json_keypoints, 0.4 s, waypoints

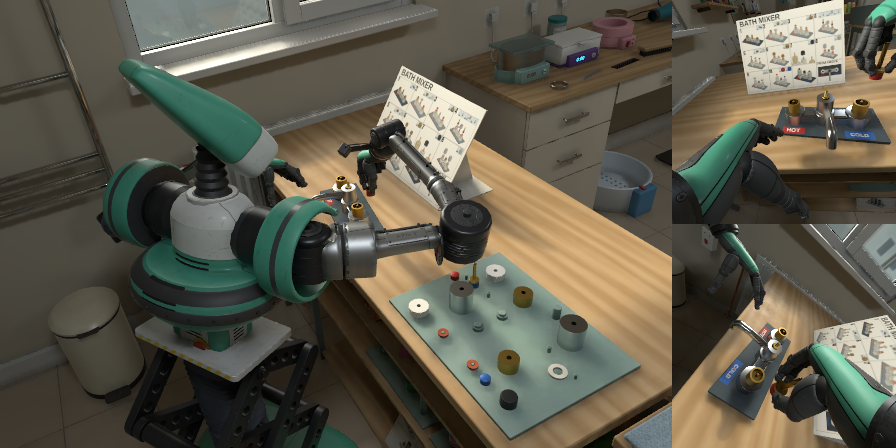R 509 -103 139, -2 0 -100, 65 76 -1, 16, tips 15 30 124, 23 60 126, 6 62 125, -10 42 56, -22 42 51. L 483 149 74, -6 -46 -89, -97 23 -5, 96, tips 15 12 123, 21 -106 124, 4 -106 125, -13 -107 122, -28 -104 102. Base. Camera -574 -740 927, 67 47 -58, 51 -85 -10
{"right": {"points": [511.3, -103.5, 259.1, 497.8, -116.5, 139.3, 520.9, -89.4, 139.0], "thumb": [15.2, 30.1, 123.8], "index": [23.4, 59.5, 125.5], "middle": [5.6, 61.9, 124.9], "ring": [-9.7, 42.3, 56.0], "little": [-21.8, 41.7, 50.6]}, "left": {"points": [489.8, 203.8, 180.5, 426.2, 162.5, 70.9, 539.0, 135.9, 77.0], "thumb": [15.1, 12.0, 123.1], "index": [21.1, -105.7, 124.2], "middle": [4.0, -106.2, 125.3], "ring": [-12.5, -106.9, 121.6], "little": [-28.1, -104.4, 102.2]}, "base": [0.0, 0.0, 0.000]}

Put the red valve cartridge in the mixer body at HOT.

{"right": {"points": [568.1, -14.1, 264.2, 561.6, -22.5, 144.2, 573.1, -4.8, 144.2], "thumb": [14.2, 40.1, 120.8], "index": [22.4, 54.4, 123.8], "middle": [6.0, 57.9, 123.2], "ring": [-10.2, 42.9, 55.9], "little": [-21.5, 41.7, 50.6]}, "left": {"points": [489.6, 204.1, 180.5, 426.1, 162.6, 71.0, 538.8, 136.0, 77.1]}, "base": [0.0, -0.1, 0.000]}
